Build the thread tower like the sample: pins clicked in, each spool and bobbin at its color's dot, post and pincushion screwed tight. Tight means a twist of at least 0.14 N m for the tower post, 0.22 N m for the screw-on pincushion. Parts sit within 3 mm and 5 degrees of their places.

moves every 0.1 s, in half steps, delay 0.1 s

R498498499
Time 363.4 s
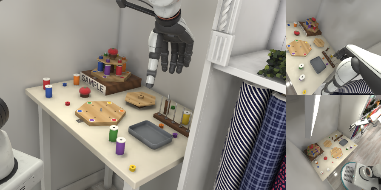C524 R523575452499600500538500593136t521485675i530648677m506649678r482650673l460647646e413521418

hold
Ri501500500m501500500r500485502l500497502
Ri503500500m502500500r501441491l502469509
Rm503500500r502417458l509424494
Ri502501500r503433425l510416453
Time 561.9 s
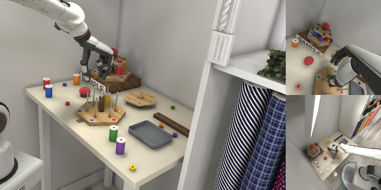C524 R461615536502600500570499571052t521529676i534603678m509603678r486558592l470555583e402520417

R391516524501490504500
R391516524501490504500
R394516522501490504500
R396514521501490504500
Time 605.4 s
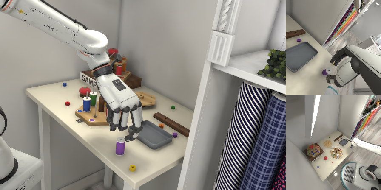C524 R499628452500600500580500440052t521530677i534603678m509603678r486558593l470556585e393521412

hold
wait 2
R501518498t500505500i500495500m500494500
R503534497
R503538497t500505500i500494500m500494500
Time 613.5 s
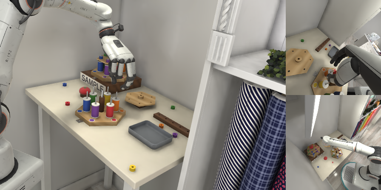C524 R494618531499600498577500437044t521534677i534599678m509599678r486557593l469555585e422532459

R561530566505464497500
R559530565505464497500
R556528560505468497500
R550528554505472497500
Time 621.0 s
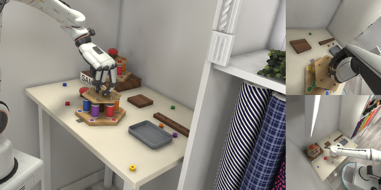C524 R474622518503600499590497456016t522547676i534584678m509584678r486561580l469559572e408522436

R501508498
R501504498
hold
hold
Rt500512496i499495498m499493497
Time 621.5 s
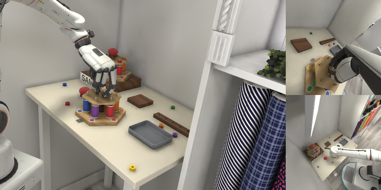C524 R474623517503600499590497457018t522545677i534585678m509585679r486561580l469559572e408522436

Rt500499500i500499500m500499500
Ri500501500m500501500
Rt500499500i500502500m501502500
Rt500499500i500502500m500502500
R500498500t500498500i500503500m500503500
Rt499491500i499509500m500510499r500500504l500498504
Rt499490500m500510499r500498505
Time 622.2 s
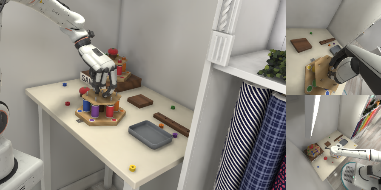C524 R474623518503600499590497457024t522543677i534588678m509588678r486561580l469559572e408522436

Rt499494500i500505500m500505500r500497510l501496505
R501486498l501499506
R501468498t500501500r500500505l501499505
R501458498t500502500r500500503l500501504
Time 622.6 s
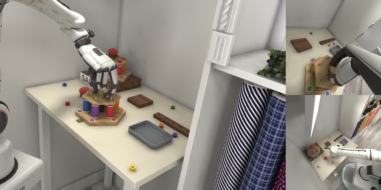C524 R474621518503600499590497457039t521535677i534595678m509596678r486557590l469556580e408522435

R499460497t500502500r500500503l501500503
R499474497
Rl501500502
Rl500500501
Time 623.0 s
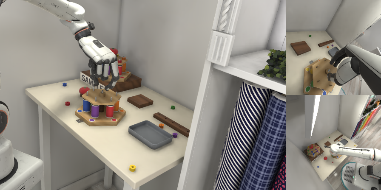C524 R474614517503600499590497457037t521537677i534595678m509596678r486558593l470556584e407521433

hold
hold
Rt500497501i499506502m500497498
Rt499483503i497522504m498481484
Rt500465502i494538502m498469461
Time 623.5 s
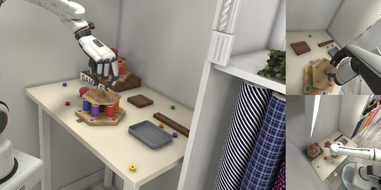C524 R474614517503600499590497457040t521535677i533600679m509593676r486558594l470555585e407521433

Rt501461499i493537498m500472446
Rt501466496i492529495m501491453
Rt500480496i493515496m501498475
Ri496506498m501498490
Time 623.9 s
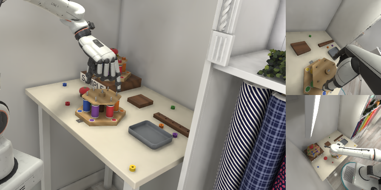C524 R474614517503600499590497457094t522489677i524646677m508563614r486558594l470555585e407521433

Rm501499494
hold
hold
hold
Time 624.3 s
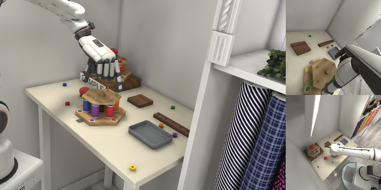C524 R474614517503600499590497457100t521484675i521648676m509562606r486558594l470555585e407521433

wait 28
R501496498t500504501i500496501
R501482498t500511502i500488502
R501466498t500515501i500484501
R505444497t500513500i500487500
R515430492t500510500i500489500
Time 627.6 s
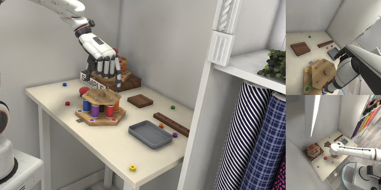C524 R474609517503600499590497457078t521498677i522632678m509562606r486558594l470555585e407521431

R544436481t500511500i500488500
R576454468t500513500i500487500
R593468461500502500500t500511500i500488497
R595474461500504500500t500509499i500488488
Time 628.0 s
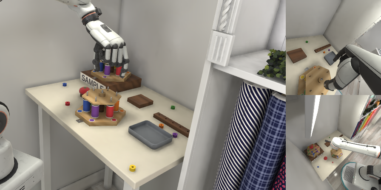C524 R486597513502600499590497457055t521513677i522617678m509562606r486558594l470555585e408521429

R595476459500506500500t500509495i501488480
R595478459501506498500t500510488i502489484
R597478460501506498500t501509483i501497491
R597476460499506497500t500503491i501497498
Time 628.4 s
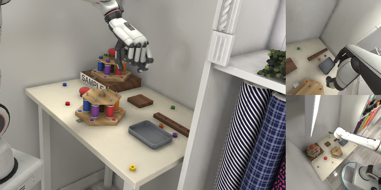C524 R504592505501600499589499454036t522525671i523601658m509562606r486558594l470555585e412521431

R597476460499506497500t501505490
R595476459501506498500t501505494
R595476459501506498500
R595478461501506498500t501503499
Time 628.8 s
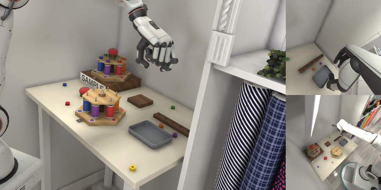C524 R525587497500600499587499450027t523532656i524598656m509562606r486558594l470555585e420524436

R595482461501508498500t500499502i500498499m500500499
R590492462t500503501i501494498m500500496r500500497l501500497
R563534474501506496500t500501499i499500500m499500500r500499500l501500500
R532578487501506496500i499502501m500500501l500500501
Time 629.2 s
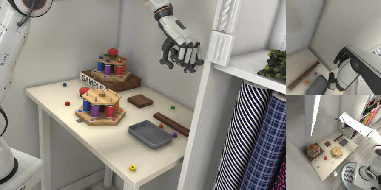C524 R548585488500600500584500446022t523535656i524594655m509562603r486558592l470556583e434529441

R508602496499506497500m500500502r500500502
R500604500499506497500
R497608501501506498500
R497606501502506501500
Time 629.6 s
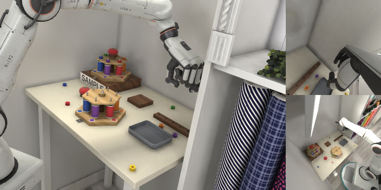C524 R551607487500600499581500442023t523535654i524597656m509562605r486557594l470556585e436530442

R496602501
R496598499501504498500
R496586499501502498500
R496576499
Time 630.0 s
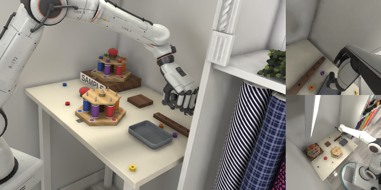C524 R551629487500600500579500439023t524535654i524597656m509562605r486557594l470556585e441533446

R498560499
R498548499
R498534499
R498520499
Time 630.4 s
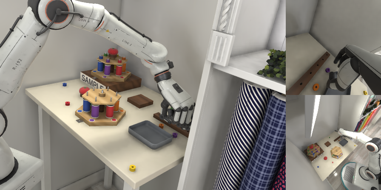C524 R551641487500600500580500439023t524535654i524597656m509562605r486557594l470556585e443535447

R498508499
hold
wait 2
R499498497
R497498497
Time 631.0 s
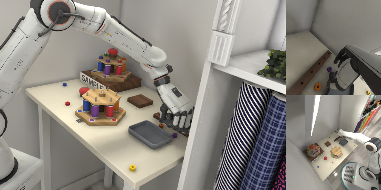C524 R551644487500600500580500439023t524535654i524597656m509562605r486557594l470556585e444536448

hold
hold
hold
R499498497
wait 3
R500510500t501507500i501495500
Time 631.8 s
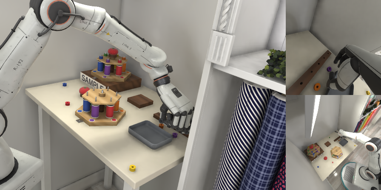C524 R551644487500600500580500439023t524535654i524597656m509562605r486557594l470556585e444536448

R502524501
R502528501i501495500
R500522500i500495500
R498514499i500495500
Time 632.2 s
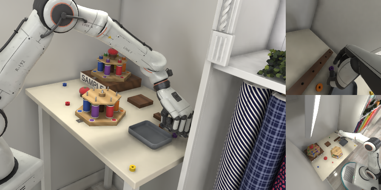C524 R551650487500600500580500439013t525542654i525591657m509562605r486557594l470556585e446538449

R498508499t500501500i501495500
R498504499t500503500i501495500
Rt500504500i501495500
Rt500504500i500495500
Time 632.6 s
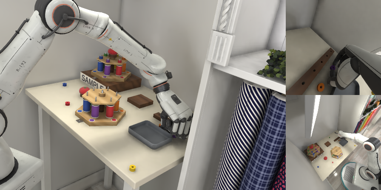C524 R551651487500600500580500439009t525544655i526586657m509562605r486557594l470556585e446538449

Rt500504500i500495500
Rt500501499i500497498m500500499r500500499l501500499
Rt501505497i501495496m500500496r500500496l501500496
Rt501508496i502492495m500500495r500500496
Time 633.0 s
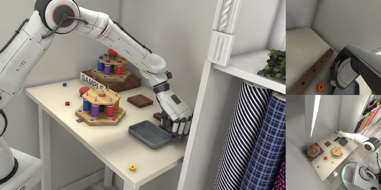C524 R551651487500600500580500439006t524545655i526583656m509562604r486557592l470556583e446538449

Ri501494497m500500495r500500496l501501496
R499496497t501509497i501492497m500500495r500500496l501501496
R496482499m500500496r500500496
R494464500500498500500m500500496r500501496l500501497
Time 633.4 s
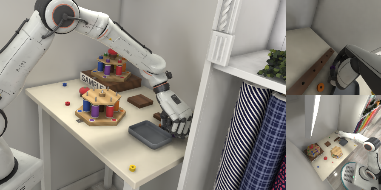C524 R551651487500600500580500439004t524546654i526582656m509562597r486557587l470557578e446538449

R482444503500494500500m500500496r500501496l500501497
R465432503500492500500m500500496r499501496l500501497
R441432508500490500500m500500496r499501496l500501497
R420442512500488500500
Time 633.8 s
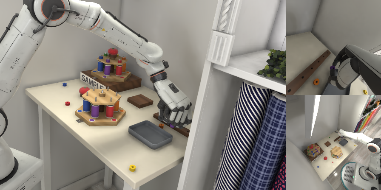C524 R544637488500600500583500444004t524546654i526582656m509562592r486558582l470558574e437531444

R407454516500488500500m500502498r500502498l500501498
R400466516499488502500
R400474516499488502500
R398474517499488502500m500501499r499502499
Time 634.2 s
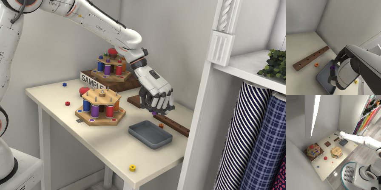C524 R523629492501600500588499452005t524546654i526582656m509564590r486560580l469559572e421524437

R400476516499488504500
R400476516501488504500
R400476518501488504500
R398476517499488502500
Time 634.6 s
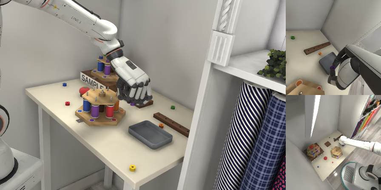C524 R504624495501600500591499459005t524547654i526581656m509564589r485561579l469559572e412521430

R402478517499488502500t501509496
R407480516501488504500
R417482515501490504500
R426486514499492504500
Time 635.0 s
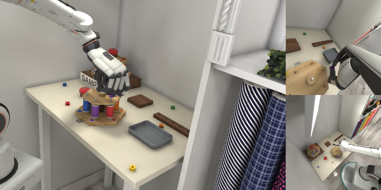C524 R481618499502600500595498468005t524547654i526581656m509564589r485561579l469559572e402520417

R439492512499494504500
R453498508
R469504505
R484508503
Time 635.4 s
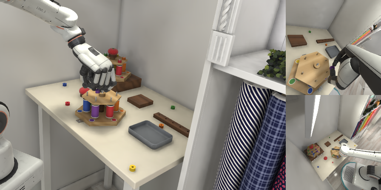C524 R470617501501600500596499471005t524547654i526581656m509564589r485561579l469559572e401520414

R496508501
hold
R501500498501500503500
hold
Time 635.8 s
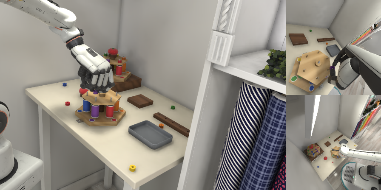C524 R469619501500600500596500470005t524547654i526581656m509564589r485561579l469559572e401520414

hold
R500500500
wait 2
R501500503
hold
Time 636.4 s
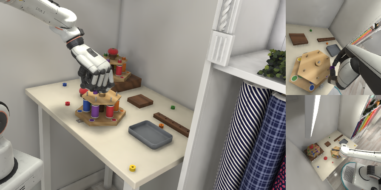C524 R469619502500600500596500470005t524547654i526581656m509564589r485561579l469559572e401520414

hold
hold
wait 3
R503512497505500497500
R506524494511500497500
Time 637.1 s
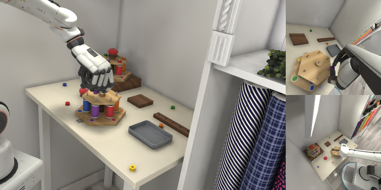C524 R470619502500600501596500471005t524547654i526581656m509564589r485561579l469559572e401520415

R504526493
R501520496
R500520500
R501522498
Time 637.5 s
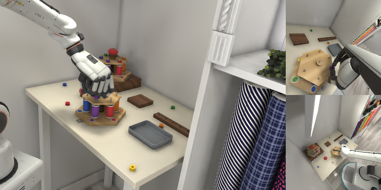C524 R470624501501600505596501470005t524547654i526581656m509564589r485561579l469559572e400520414

R501520496
R501518498
Ri501494499
R500502500t502507497i501495499
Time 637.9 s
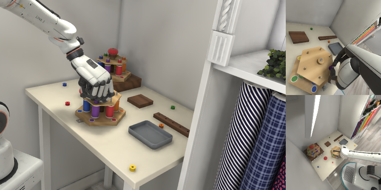C524 R471628501501600505596501470004t524548654i526581656m509564589r485561579l469559572e401520415

Rt502508497i501494499
Rt502509496i501493498
Ri501493497
R501502498t501510495
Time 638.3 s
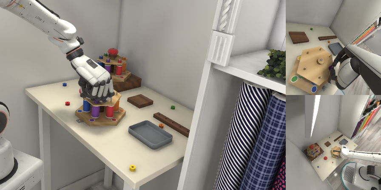C524 R471628501501600505596501470004t525548654i526581657m509564589r485561579l469559572e401520415

R499502497
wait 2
Rt501507497i501495498
R499500497t500503499i500498499
Rt500499500i500501500
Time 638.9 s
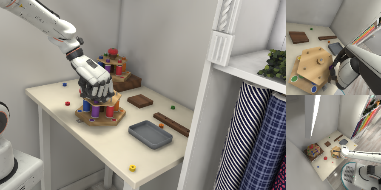C524 R471628501501600505596501471004t525548654i526581656m509564589r485561579l469559572e401520415

R501500498t500498500
Rt500497500i500503500
Rt500497500i499503500
Rt500495500i499507500m500499503r500499502l500499502
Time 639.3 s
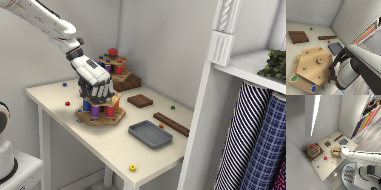C524 R470628501501600505596501470006t524546654i526582656m509564589r485561579l469559572e401520415

Rt500499500i499503500m500499507
R500490500t500496500i499506500m500497510r500497509l501497507
R501474498500502500500t499492500i499509500m500498510r500499506l501499504
R509454499500504500500t499492501i499510500m500500508r500499504l502497505
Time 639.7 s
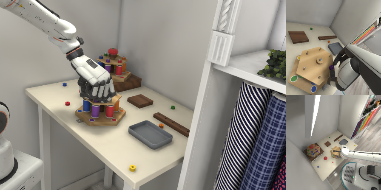C524 R471628501501600505596501470012t524542654i525588656m509562596r486559584l469557576e401520415

R523438501500508500500t499496500m500501505r500500503l501498504
R550450501497512501500t500499500
R580476501497514501500m500500502r500500503l501500503
R596506502497514501500r500500503l501500502
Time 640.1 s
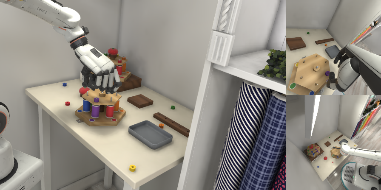C524 R478616501501600505593501464024t523535654i524598656m509562604r486558590l470555582e402520418

R596530502497514501500r500500503l500501502
R596542502498514499500r500499502
R594544501499514497500l500501501
R595546499499514497500
